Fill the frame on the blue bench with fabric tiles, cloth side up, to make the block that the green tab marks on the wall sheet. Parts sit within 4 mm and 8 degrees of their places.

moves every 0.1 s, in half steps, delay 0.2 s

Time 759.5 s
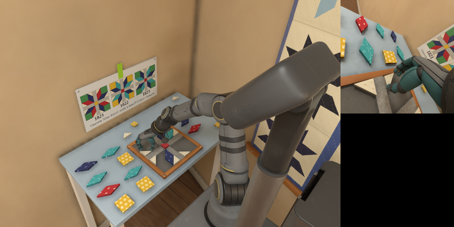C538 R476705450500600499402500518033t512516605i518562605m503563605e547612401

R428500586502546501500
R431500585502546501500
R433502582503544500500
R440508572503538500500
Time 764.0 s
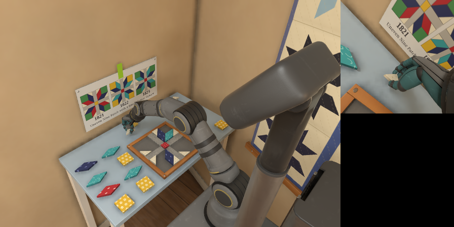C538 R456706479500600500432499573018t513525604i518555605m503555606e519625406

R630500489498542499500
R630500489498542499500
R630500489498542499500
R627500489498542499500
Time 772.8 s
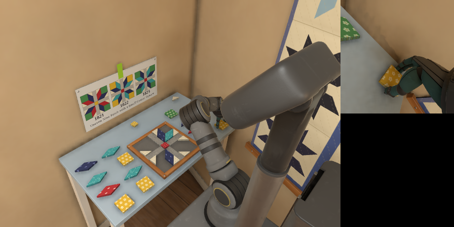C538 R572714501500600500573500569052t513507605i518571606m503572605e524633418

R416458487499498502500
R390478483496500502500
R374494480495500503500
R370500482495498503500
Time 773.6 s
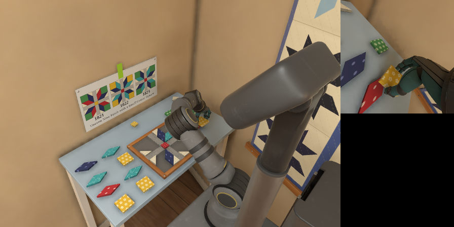C538 R541705497498600497571504570052t513507605i518571606m503572605e511632405

R373502481496498505500
R375502481496498505500e468530482
R390502483
R408504486496500502500
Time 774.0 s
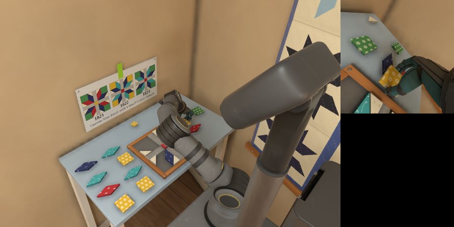C538 R517705494495600495571507570052t513507605i518571606m503572605e505636400

R438508491
R463510497
R483506498
hold
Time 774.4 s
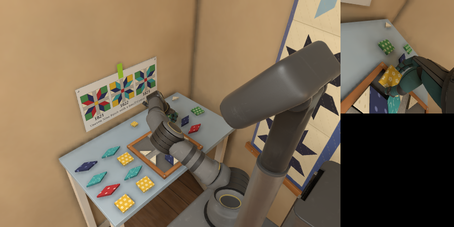C538 R500706491494600493571509570052t513507605i518571606m503572605e500641398

R500500500
hold
hold
hold
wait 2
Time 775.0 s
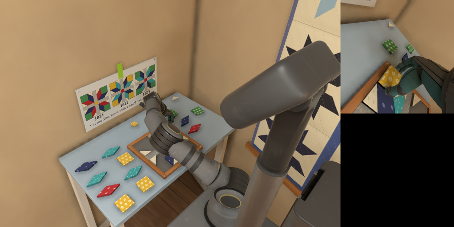C538 R497707491494600493570509570052t513507605i518571606m503572605e500642398

hold
R502500501
R503504503500500503500
R503508503
R503510503
R501508498
R500508494
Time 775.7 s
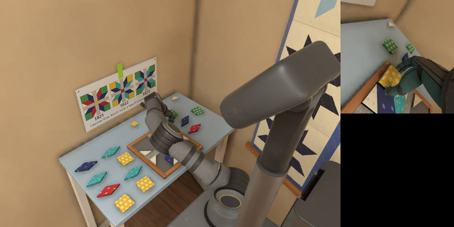C538 R498708491493599493570510570052t513507605i518571606m503572605e500642399

R499506492
R501506493
R501506496
hold
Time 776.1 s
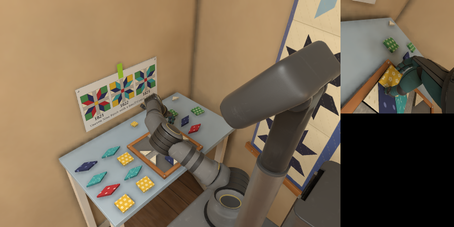C538 R498710490493599493570510570052t513507605i518571606m503572605e500642398

R500504500t500504500i500498500m500499500
Rt500499500i500499500m500499500
Ri500501500m500501500
Rt500498500i500502500m500502500
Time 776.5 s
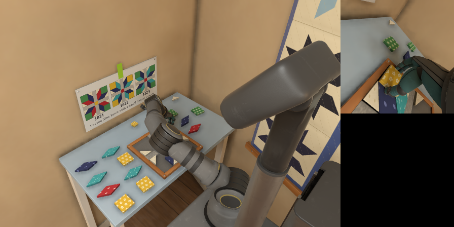C538 R498710490492599493570510570052t513507605i518572606m503572605e500642398

Rt500498500i500503500m500503500
Rt500497500i500503500m500503500
Rt500497500i500504500m500503500
hold
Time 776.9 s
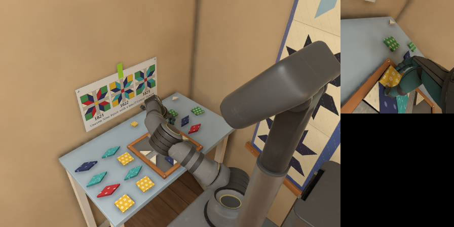C538 R498711489493599493570510570057t513505605i518574606m503574605e500642398

Rm500502500
hold
hold
Rm500501500
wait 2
R502498501
R503498503
R505496504
R506498505t500499500
R506498505
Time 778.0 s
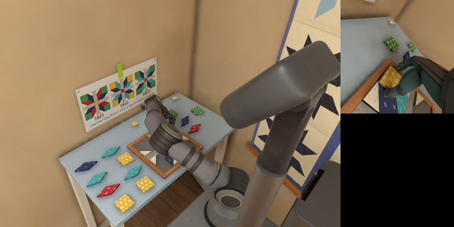C538 R498710490493599493570510570063t513502605i518577606m503577605e500642398

R506500505
R505500504
hold
hold
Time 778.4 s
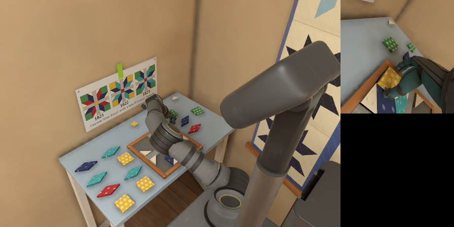C538 R499710490493599493570510570064t513501605i518577606m503577605e500642398

hold
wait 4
R502488501
R497478497500498500500t500501500i500498500m500497500
R482472479501490498500t500503500i500496500m500495500
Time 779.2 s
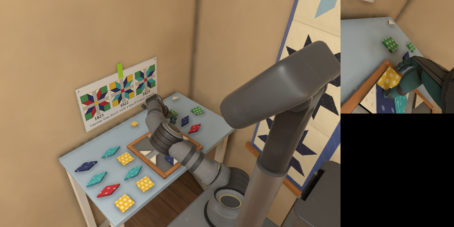C538 R499710491493599493570510570064t513501605i518577606m503577605e500642399

R460476454501480498500
R439484430501468498500t500503500i500496500m500496500
R425492416501462498500t500503500i500497500
R420498409503458497500t500503500
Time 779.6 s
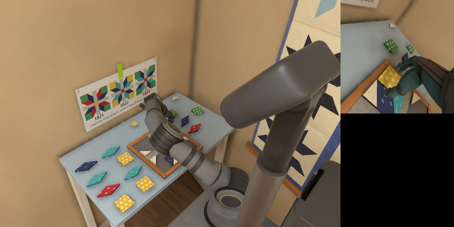C538 R496706487494600493566509574058t513503605i518574606m503573605e500639394

R417500406503458497500t500503500
R419500408501458498500i500499500m500499500
R419500408501460498500t500506500i500496500m500497500
R419498408503460500500t500499500i500501500m501500500e511488433
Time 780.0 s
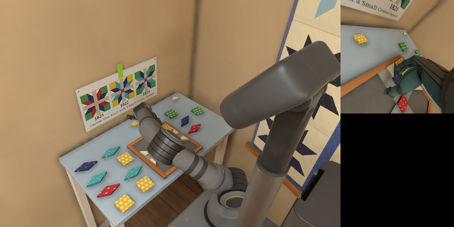C538 R482705472497600494546507588053t513506605i518571606m503571605e500633380

R417500406503458500500t500504500i500498500m500499500
R420500406503458500500t500499500i500501500m500501500
R419498408503458500500
R420500406503460500500
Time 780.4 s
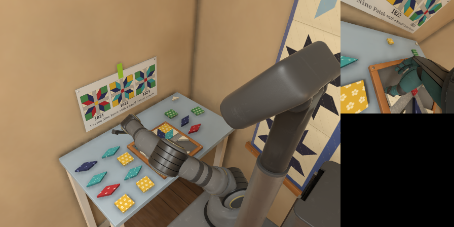C538 R467705455499600495522505597049t513509605i518570606m504570605e502630367

R419500408503458500500
R419500408503458500500
R419498408502458501500
R420500409502460501500
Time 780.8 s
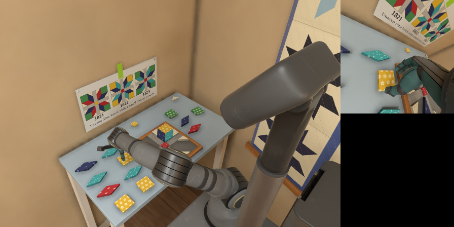C538 R452706438500600497496503600049t513509605i518570606m503570605e505629359

R425502413502462501500
R436510425502466501500
R448514441502472501500
R466516463502482501500
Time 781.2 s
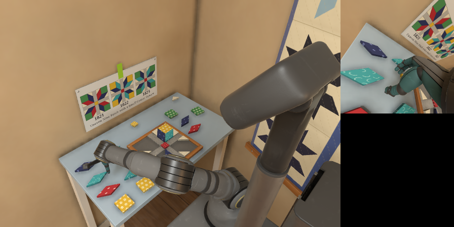C538 R437706421501600499471501596049t513509605i518570606m503570605e506629354

R483518480500490500500
R494512492
hold
hold
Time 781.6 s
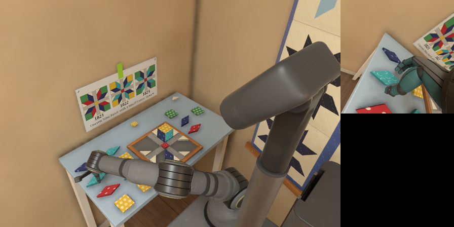C538 R430708413500600500458500591049t513509605i518570606m503570605e505631352

hold
hold
hold
R502498504
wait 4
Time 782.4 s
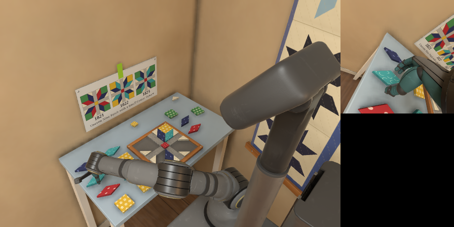C538 R430709413501600500458500591049t513509605i518570606m503570605e505632352

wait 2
R499504504
R496510507499498502500
R493518508
R493524508t500502500i500498500m500498500
R495524506t500503500m500499500
R499518504t500501500m500498500
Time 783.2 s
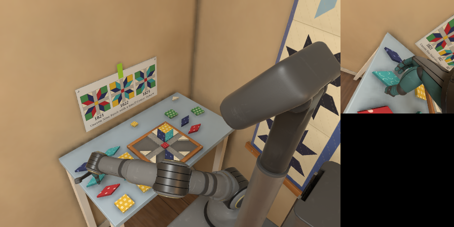C538 R429711413500600500457500590049t513509605i518570606m503570605e504632353

Rt500502500i500498500
R502502501t500500499i500499500
hold
Rt500502500i500497500m500497500
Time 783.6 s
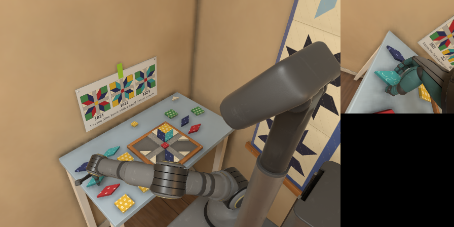C538 R428714414500600499457500590046t513510605i518568606m503569605e502634354

Rt500508500i500492500m500492500
Rt500512500i500488500m500488500
Rt500503500i500498500m500497500
Rt500504499i500498499m500501499
Rt500509499i500496499m500501499
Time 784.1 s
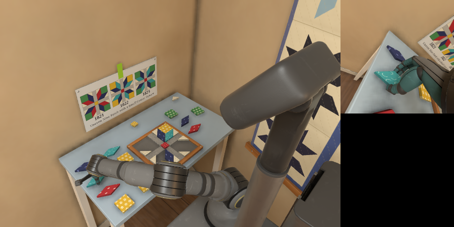C538 R428714414500600499457500590036t513514605i518562606m503563606e502634354

Rt500508499i500495499
Rt501509499i500494499m500497500
Ri500493499m500496500
Rm500496499
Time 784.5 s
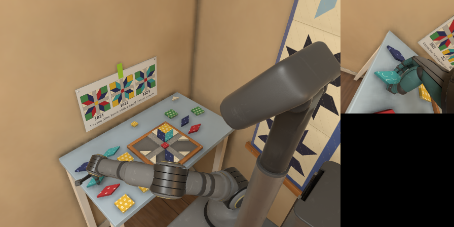C538 R428714414500600500457500590036t512515605i518563606m503564605e502634354

hold
hold
R502488501
R505476504
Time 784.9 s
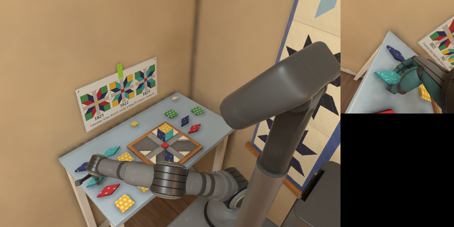C538 R428714414500600499457500590035t513515605i518562606m503563605e502634354

R521458510502496501500
R543448521502492501500
R573458535500488500500
R598476546498486499500
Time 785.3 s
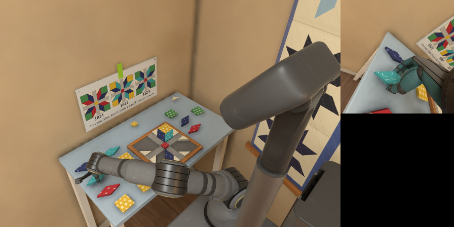C538 R429711414500600500457500590035t513515605i518562606m503563605e504632354

R611492552498484499500
R617498555500482500500
R617500555501482498500
R618500553501482498500
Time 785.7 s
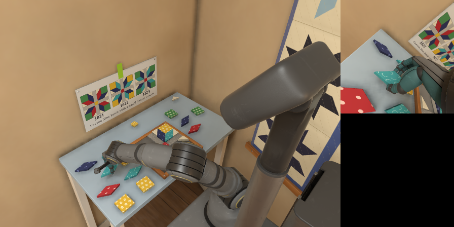C538 R445705421499600500449500586035t513515605i518562606m503563605e515620358

R615500553498482499500
R614500552498482499500
R599500547498486499500
R586502538500488500500
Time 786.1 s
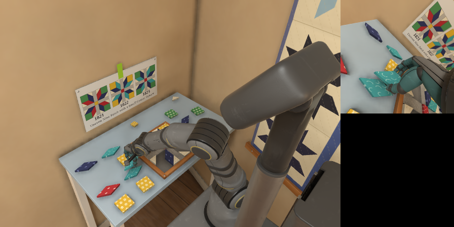C538 R466705431500600500439499580035t513515605i518562606m503563605e529610369

R573502535500490500500
R564502530500490500500
R556502528498490499500e531498514
R548506524498492499500
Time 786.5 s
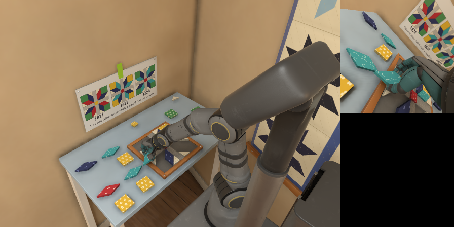C538 R483706438499600500433500574035t513515605i518562606m503563605e543606379

R538510523500494500500
R530516518
R515510510
R505504504501498498500
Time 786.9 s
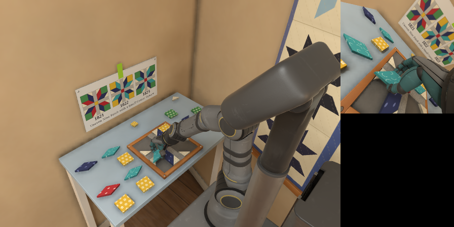C538 R492706442500600499430500571035t513515605i518562606m503563605e547606380

hold
hold
hold
hold
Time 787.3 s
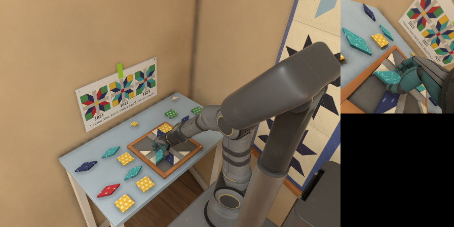C538 R493708443500600500429500570035t513515605i518562606m503563605e546606381

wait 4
R502504501
R500506503499498502500
R500508503
R499508502
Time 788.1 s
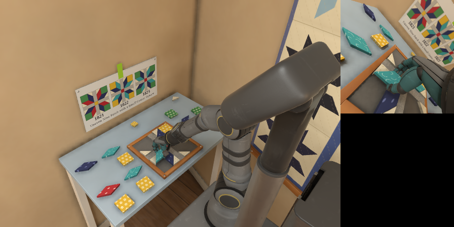C538 R493708443500600500429500570035t513515605i518562606m503563605e546606381

R502508501
R502508501
R500506503500502500500
R499506502500504500500
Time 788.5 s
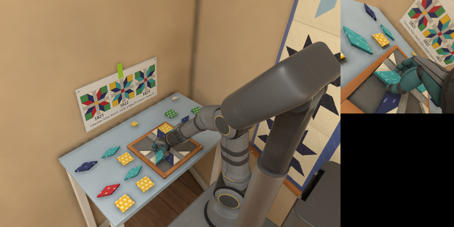C538 R493709443500600500428500569035t513515605i518562606m503563605e545606382

R499506502500504500500
R499506502500504500500
R500506503
R500504503t500507499i499495499m500498500
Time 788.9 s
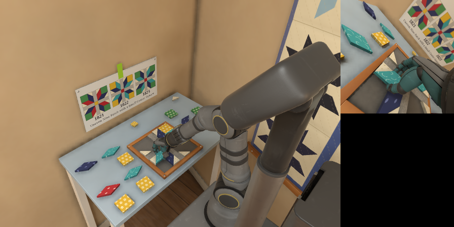C538 R493710443500600500429500571035t513515605i518562606m503563605e544606382

Rt500502500i500498500m500499500
R499502502t500499500i500501500m500501500
Rt500499500i500501500m500501500
Rt500498500i500502500m500502500
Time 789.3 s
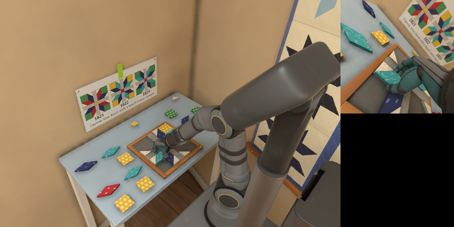C538 R493711443500600500430500571036t513515605i518562606m503563605e543607383

Rt500498500i500503500m500503500
Rt500496500i500505500m500504500
Rt500497500i500505500
Ri500505500m500501500
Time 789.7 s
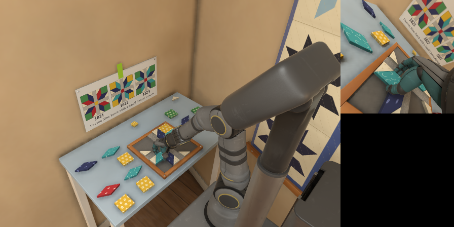C538 R493712443500600500430500571040t513512605i518564606m503565605e543607383

hold
hold
Ri500499500
hold
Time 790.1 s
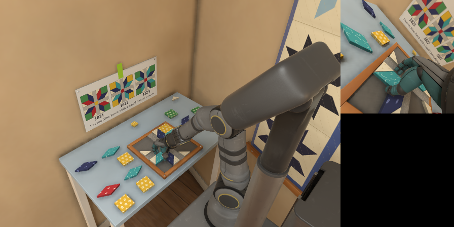C538 R493712443500600500430500571046t513510605i518570606m503568605e542607383

hold
hold
Ri500499500m500501500
R500500500
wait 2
R500490500i501499500
R503478505500498500500t500498500i501503500m500502500
R512468529500492500500i500503500
R525468556500482500500m500502500
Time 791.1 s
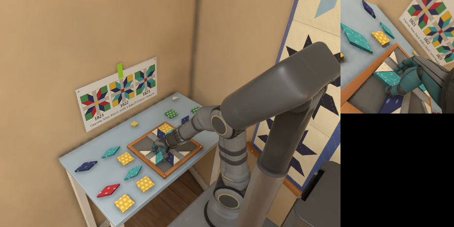C538 R493711443500600500430500571046t513509605i518568606m503568605e543607382

R541478587498474499500
R552490604500468500500e461518556
R556498615500464500500
R557500617502462501500
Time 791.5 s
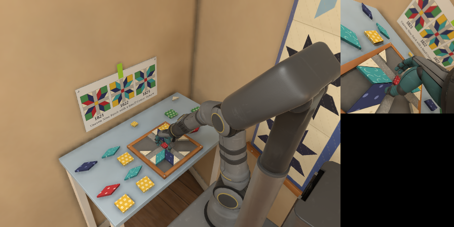C538 R498706454500600500422500563050t513508605i518571606m503570605e543607384

R554500617500462500500
R554500617502462501500
R554500617502464501500
R556500615502464501500
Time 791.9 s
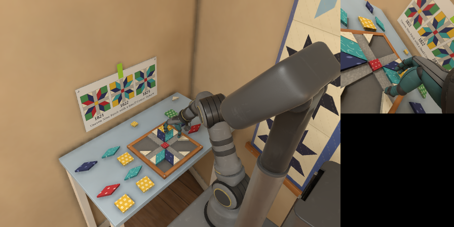C538 R508706474500600499410500543050t513508605i518571606m503570605e535613399

R554500614501464498500
R553502610501464498500
R546508596502470501500
R536514577502476501500
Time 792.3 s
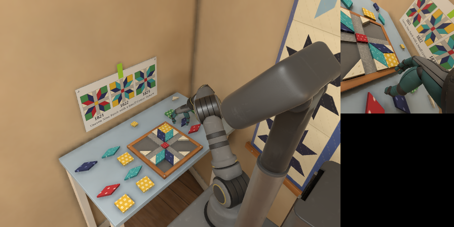C538 R518706495500600499402500521050t513508605i518571606m503570605e535627419

R525518551502484501500
R512518529
hold
R500504503502498501500
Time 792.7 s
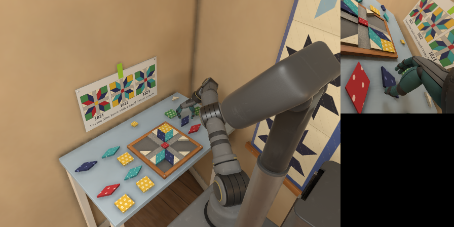C538 R525709508500600499400500507050t513508605i518571606m503570605e542645433

hold
hold
hold
hold
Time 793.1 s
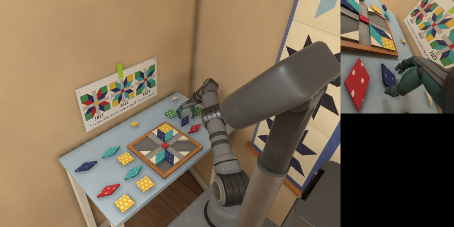C538 R525710509499600500400499505050t513508605i518571606m503570605e544648434

hold
R499498502
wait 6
R495508496501502498500
R491518492t500502500i500498500m500498500
R491526492t500503500m500499500
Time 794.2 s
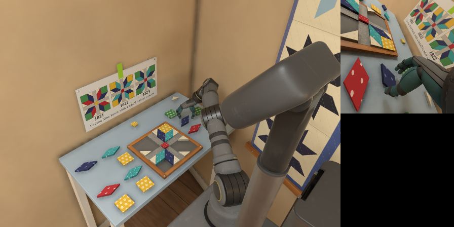C538 R525710509499600500400500505050t513508605i518571606m503570605e544649434

R494526495t500508500i500496500m500498500
R498518499t500501500i499500500m500499500
R500508500t500504500i500497500m500497500
Rt500498500i500500499m500499500
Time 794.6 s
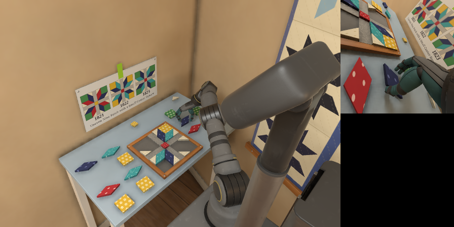C538 R524714508500600500400500506046t513511605i518569606m503569605e542648434

Rt500502500i500497500m500498500
Rt500507500i500493500m500493500
Rt500511500i500488500m500488500
Rt500504499i500497500m500498500
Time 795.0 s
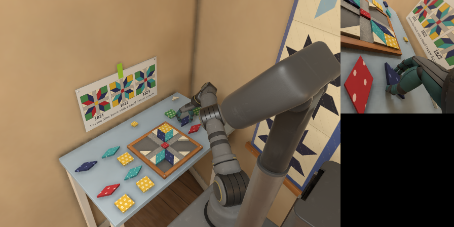C538 R524715508500600500400500506041t513513605i518566605m503567605e542648434

Rt500508498i500497499m500500499
Rt501510498
Rt501511498i500494499m500496499
Rt501509499
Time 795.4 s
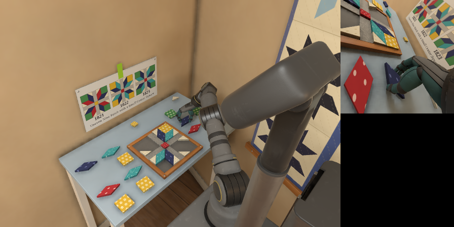C538 R524715508500600500400500506036t513516605i518563605m503564605e542648434

hold
hold
hold
R498488499
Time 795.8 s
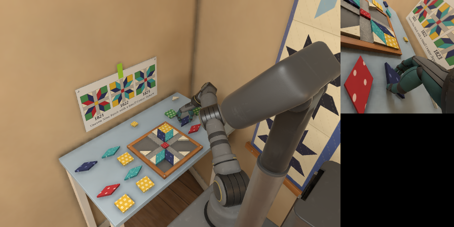C538 R524715508500600500400500506035t513516605i518563605m503563605e542648434

R498474496500502500500
R496456483500510500500
R493448465500518500500e472426457
R486456440500528500500
R482474420500536500500
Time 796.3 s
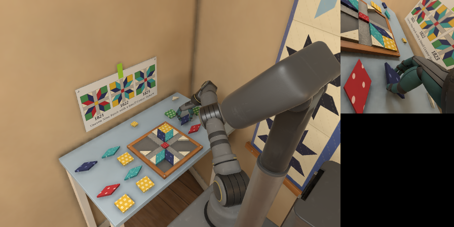C538 R524711507500600500400500508035t513516605i518563605m503563605e542645432

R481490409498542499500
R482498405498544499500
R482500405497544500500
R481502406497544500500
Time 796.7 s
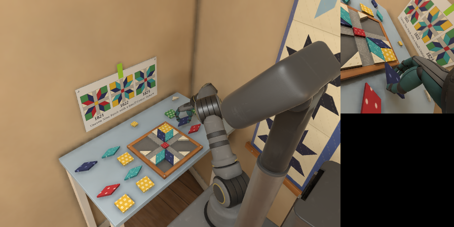C538 R521705494500600501404500529035t513516605i518563605m503563605e536627419

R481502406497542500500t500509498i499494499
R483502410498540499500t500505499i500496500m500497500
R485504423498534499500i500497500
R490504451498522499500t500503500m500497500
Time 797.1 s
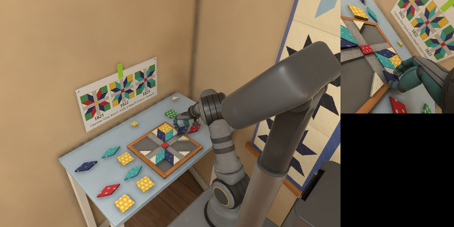C538 R517705478500600500416500554022t514524603i518557605m503560605e537614402

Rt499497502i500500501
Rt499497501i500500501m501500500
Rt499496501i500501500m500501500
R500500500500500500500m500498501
